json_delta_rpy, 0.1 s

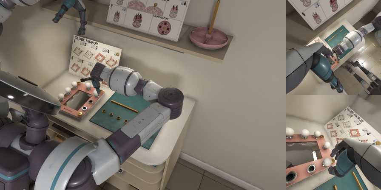R 679 151 105, 1 0 -100, 73 69 1, 38, tips 20 28 153, 34 87 155, 8 85 154. L 574 155 588, -68 0 -74, -71 27 65, 119, tips 21 14 152, 30 -130 154, 6 -130 154. Base. Camera -89 -512 1017, 65 28 -70, 42 -91 3

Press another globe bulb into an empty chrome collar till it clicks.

{"right": {"position": {"x": -0.4, "y": -21.0, "z": 2.3}, "grip": 0.45, "thumb": {"thumb_x": 0.0, "thumb_y": -2.0, "thumb_z": 1.2}, "index": {"index_x": 0.0, "index_y": 1.9, "index_z": 0.7}, "middle": {"middle_x": 0.0, "middle_y": 2.3, "middle_z": 1.0}}}
